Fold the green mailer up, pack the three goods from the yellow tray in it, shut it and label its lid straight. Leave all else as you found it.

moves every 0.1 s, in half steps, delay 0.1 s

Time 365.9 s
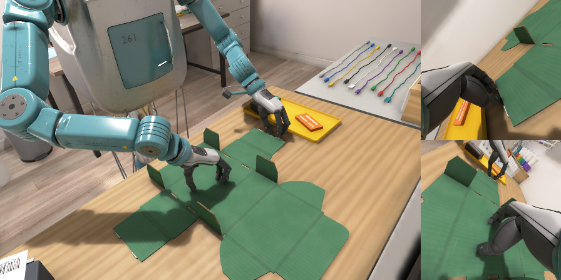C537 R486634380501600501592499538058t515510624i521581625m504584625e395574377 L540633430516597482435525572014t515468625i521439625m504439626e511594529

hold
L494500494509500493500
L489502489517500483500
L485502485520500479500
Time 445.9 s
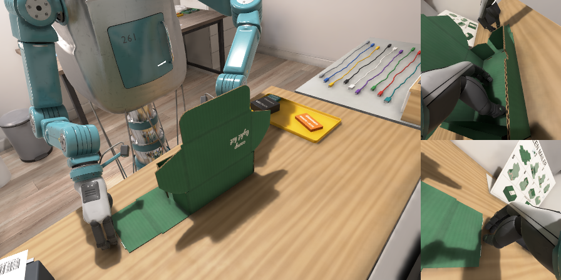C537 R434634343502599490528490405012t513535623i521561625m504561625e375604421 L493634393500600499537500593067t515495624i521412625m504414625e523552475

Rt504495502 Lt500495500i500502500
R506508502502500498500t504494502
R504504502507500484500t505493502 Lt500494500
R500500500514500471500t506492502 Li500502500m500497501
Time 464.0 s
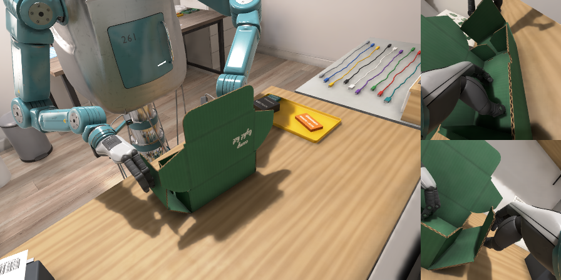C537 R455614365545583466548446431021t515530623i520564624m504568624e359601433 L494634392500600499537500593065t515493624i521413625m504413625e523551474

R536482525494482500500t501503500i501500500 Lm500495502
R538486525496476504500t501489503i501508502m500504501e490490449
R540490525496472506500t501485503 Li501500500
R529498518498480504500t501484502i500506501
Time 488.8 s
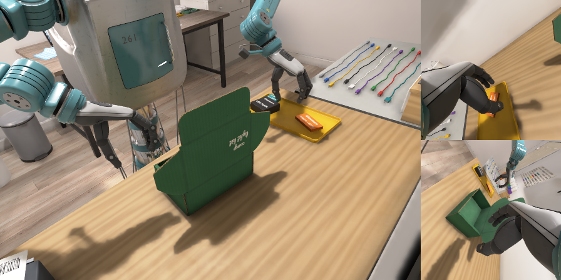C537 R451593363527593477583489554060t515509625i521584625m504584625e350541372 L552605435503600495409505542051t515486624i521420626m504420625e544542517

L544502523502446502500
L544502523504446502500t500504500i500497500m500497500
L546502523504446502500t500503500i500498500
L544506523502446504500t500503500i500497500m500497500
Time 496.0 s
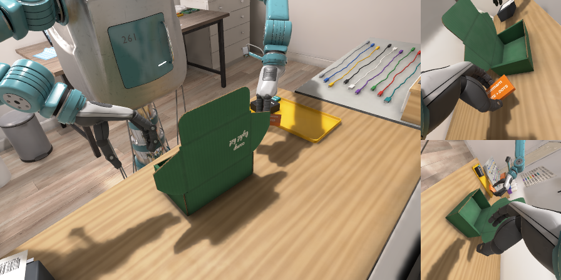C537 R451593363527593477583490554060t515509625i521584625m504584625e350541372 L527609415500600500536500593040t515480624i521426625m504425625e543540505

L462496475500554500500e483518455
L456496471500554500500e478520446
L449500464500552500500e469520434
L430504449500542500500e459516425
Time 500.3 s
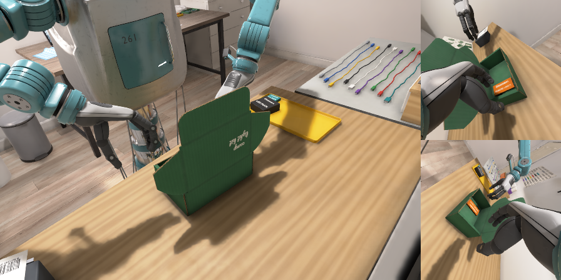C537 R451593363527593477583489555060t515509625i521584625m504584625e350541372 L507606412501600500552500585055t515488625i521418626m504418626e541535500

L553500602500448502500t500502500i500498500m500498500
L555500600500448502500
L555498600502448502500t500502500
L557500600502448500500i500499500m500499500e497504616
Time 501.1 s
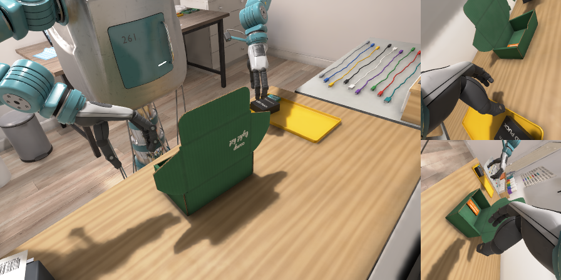C537 R451593363527593477583489554060t515509625i521584625m504584625e350541372 L531606455500600499478501598062t515491625i521415626m504415626e541535550

L557500600502448500500t500502500i500498500m500498500
L557500600502448500500m500499500
L555508596502452500500m500499500
L545544575500462500500
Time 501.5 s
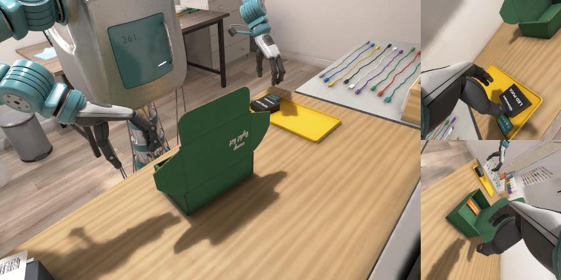C537 R451593363527593477583489554060t515509625i521584625m504584625e350541372 L543606477500600500443500582065t515493625i521413626m504413625e531535569

L528576550500474500500
L514558525
L504522506502496498500
hold
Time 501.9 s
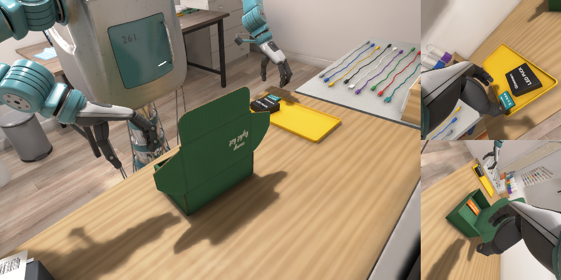C537 R451593363527593477583489554060t515509625i521584625m504584625e350541372 L548617486500600499431500572065t515493625i521413626m504413625e530536570

L498500500500500500500
hold
hold
L501520508500504500500t500499500i500502500m500502500
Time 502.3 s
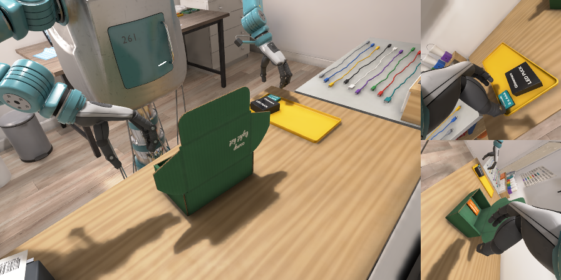C537 R451593363527593477583489554060t515509625i521584625m504584625e350541372 L548617486500600500430500572065t515493625i521413626m504413625e530536570

L501542516500508500500t500498500i500501500m500501500
L501556514500506500500t501492500i499504500m500503500
L500556506500504500500t500499500i499500500m500501500
L498550502t500494500i500504500m500503500e516512475
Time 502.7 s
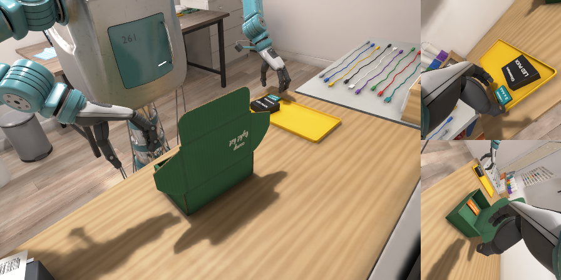C537 R451593363527593477583489554060t515509625i521584625m504584625e350541372 L548626489500600500433500574059t515489625i521415626m504415626e532538568

L500542500t500499500i500502500m500503500
L502524496t500493500i500507500m500508500
L502510498t500495500i500499500m500508500
L506502494t500497500i500501500m500500499
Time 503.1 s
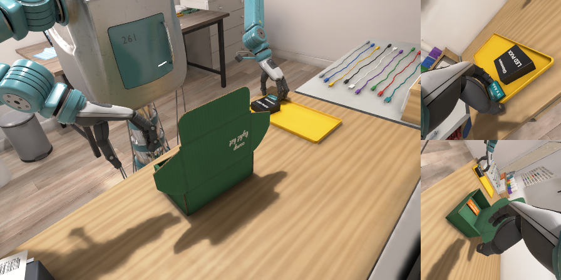C537 R451593363527593477583489554060t515509625i521584625m504584625e350541372 L548633488500600500434500575052t515487625i521419626m504420626e534540564

L506500494t500494499i500502499m500498499
Lt500493499i500505499
Lt501490498i500508499m500504499
Lt501490499i500508500m500506500
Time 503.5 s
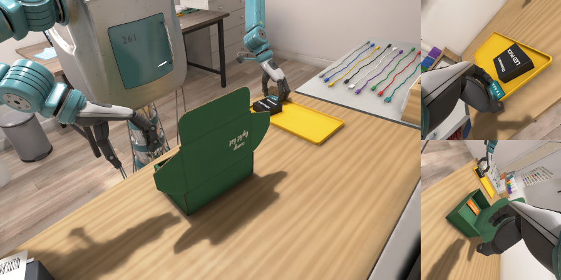C537 R451593363527593477583489554060t515509625i521584625m504584625e350541372 L549633488500600500434500575048t515483624i521420625m504419625e534540564

L500496500t501489499i500509500m500506500
L500478500t501487498i500509499
L500458500t501485498i500510499m500506499
L498466500t501483497i500511498m500507499
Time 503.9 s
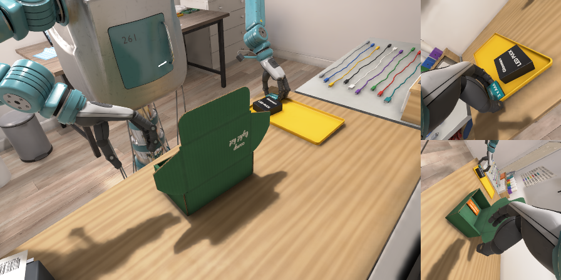C537 R451593363527593477583489554060t515509625i521584625m504584625e350541372 L549629488500600500434500575046t515483624i521422626m504422625e533539566

hold
hold
Lm500506499
L500488500
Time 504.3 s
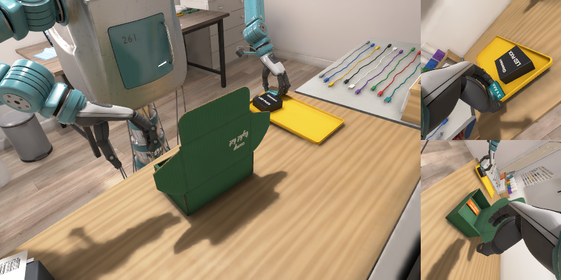C537 R451593363527593477583489554060t515509625i521584625m504584625e350541372 L549627488500600500434500575046t515483624i521423625m504422625e532538567

L500468498
L500464498t502483497
L500480498
hold
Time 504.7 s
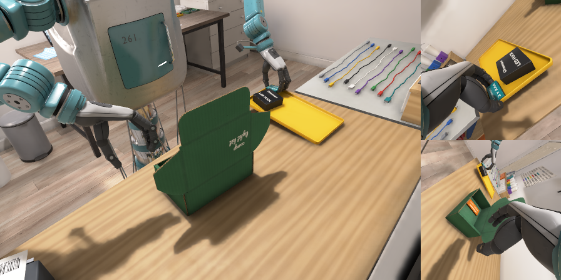C537 R451593363527593477583489554060t515509625i521584625m504584625e350541372 L549622487500600500434500575046t516483624i521423625m504422625e531537569

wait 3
Li499510499
hold
Lt501483497
hold
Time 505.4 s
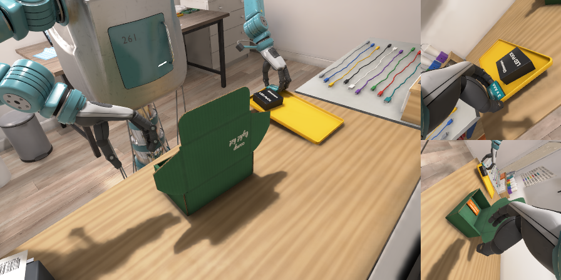C537 R451593363527593477583489554060t515509625i521584625m504584625e350541372 L549622487500600500434500575046t516483624i521423626m504422625e531537569

L496488494500504500500
L488458471500516500500
L480438446500530500500
L469454426500544500500t500483497
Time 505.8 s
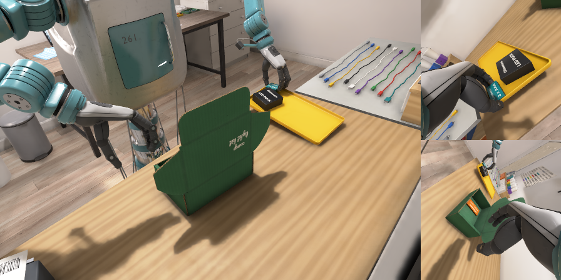C537 R451593363527593477583490554060t515509625i521584625m504584625e350541372 L548616483500600500440501580046t517483625i521422626m504423625e532536568

L462480413500552500500t499483497i500511498
L461492407500556500500
L463492405500556500500e543488411
L463492407500556502500
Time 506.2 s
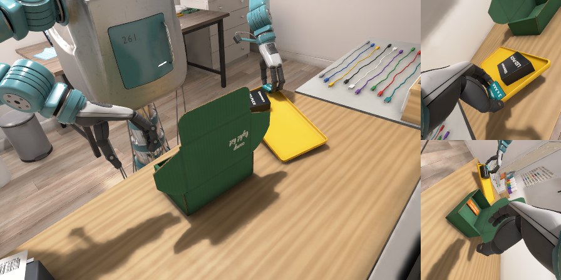C537 R451593363527593477583490554060t515509625i521584625m504584625e350541372 L540612465500600500474500597046t516483625i521423626m504423625e540535552

L463492409500556500500
L461494407500556500500
L461492407500556500500t498483497
L463494409500554500500t500489498i500507499m500506499
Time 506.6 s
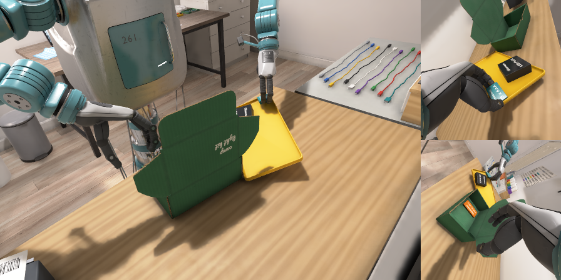C537 R451593363527593477583490554060t515509625i521584625m504584625e350541372 L532611445500600500515500599027t516471623i520431624m504427624e546531530

L463494409500554500500t500510502i501496501m500500501
L461496409500556500500
L459496407500556500500
L455494402498556502500
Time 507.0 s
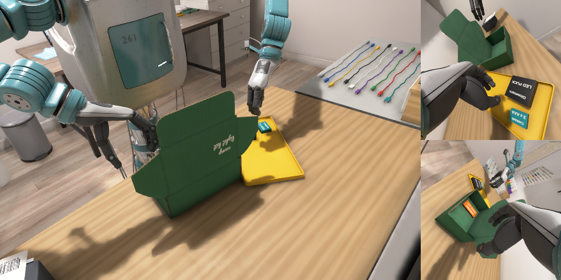C537 R451593363527593477583490554060t515509625i521584625m504584625e350541372 L524609425500600501553499585032t516476624i521429625m504428625e543537507

L445496400498552502500e455530378
L427502402498538500500e445520382
L411508405498522498500e436516391
L398512410e431514403
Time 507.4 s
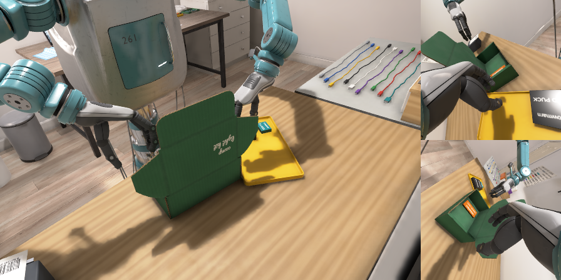C537 R451593363527593477583490554060t515509625i521584625m504584625e350541372 L510609404499600500578500563036t515479624i521428625m504428625e532543482

L407512425e436512421
L447510458
hold
L502500500
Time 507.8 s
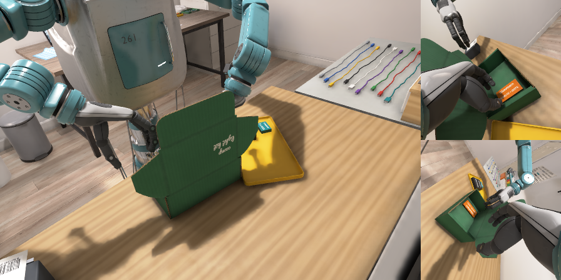C537 R451593363527593477583489554060t515509625i521584625m504584625e350541372 L494611391500600500579500562036t515479624i521428625m504428625e523544472

L502500500500500500500
hold
L500500500
hold
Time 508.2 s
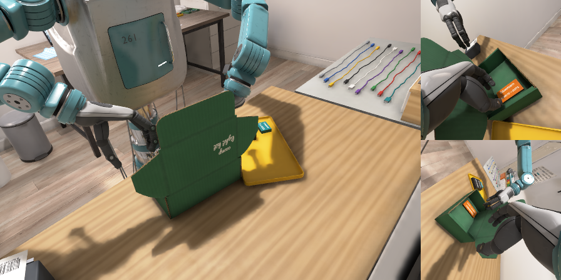C537 R451593363527593477583489554060t515509625i521584625m504584625e350541372 L494611391500600500579500562036t515479624i521428625m504428625e523544472

hold
L502498500
hold
hold
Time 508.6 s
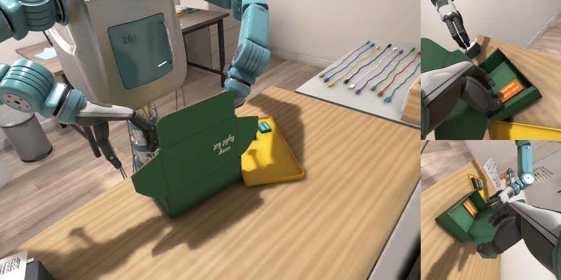C537 R451593363527593477583489554060t515509625i521584625m504584625e350541372 L495611391500600500579500562036t515479624i521428625m504428625e523544472

L500500502
hold
Lt500502500i500498500m500499500
L517484517500496500500t500507500i500492500m500493500
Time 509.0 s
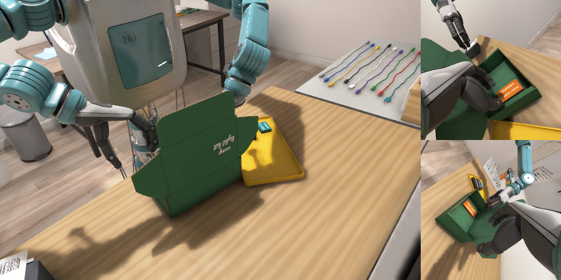C537 R451593363527593477583489554060t515509625i521584625m504584625e350541372 L495611392500600500579500562036t515479624i521428625m504428625e523544472

L541460541500490500500t500512500i500487500m500488500
L564462561500484500500t500516500i500484500m500484500e563462571
L577482568500478500500t500518500i500483500m500482500e558470581
L583498568500472502500t500517500i500486500m500484500e552482586
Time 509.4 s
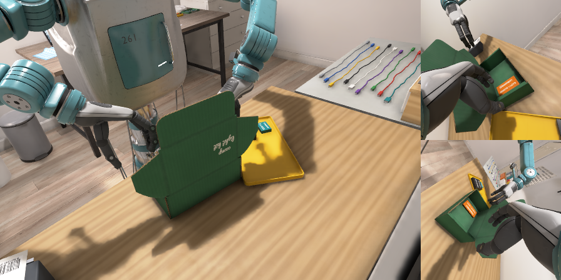C537 R451593363527593477583489554060t515509625i521584625m504584625e350541372 L505605401500600500573500568064t515492624i522413625m504414626e535538486

L587502565500470502500t500511500i500490500e542486583
L585508548502462500500
L578512524502452500500
L570518501502446500500
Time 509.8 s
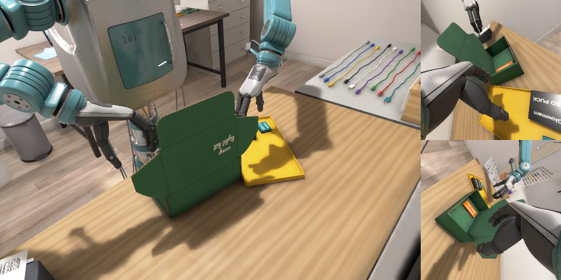C537 R451593363527593477583489554060t515509625i521584625m504584625e350541372 L523606413500600500552500585090t515506624i522401625m504401626e541535500

L565520489500444500500
L559532484500446498500e495482486
L555548484500448498500e490488469
L539572487500462500500e487514465
